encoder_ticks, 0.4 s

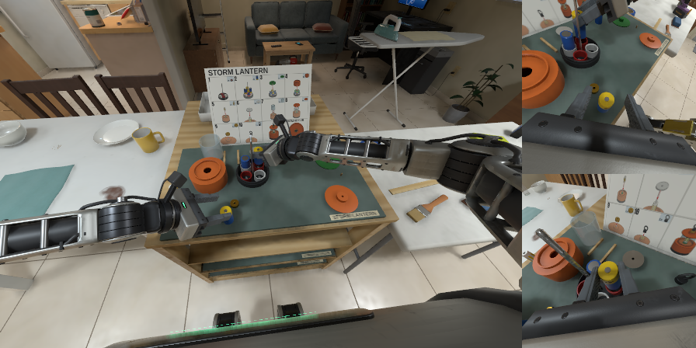R joints 64 38 -90 94 41 -24 -147, 554 -46 906, 58 58 -57, 71 -71 0, 32. L joints 59 63 -98 131 26 -25 -145, 351 78 908, 40 -68 -62, -86 -50 0, 59. Torso joints 459. Base. Head -6 51. Camera 116 -8 1326, 63 -7 -78, -11 -99 0
2775,2485,1026,3114,2510,1777,373,32,2715,2762,928,3536,2340,1762,400,59,459,0,0,2048,1978,2628

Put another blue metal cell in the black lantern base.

2761,2482,1029,3105,2496,1789,378,0,2715,2762,929,3536,2340,1762,401,59,459,0,0,2048,1979,2628
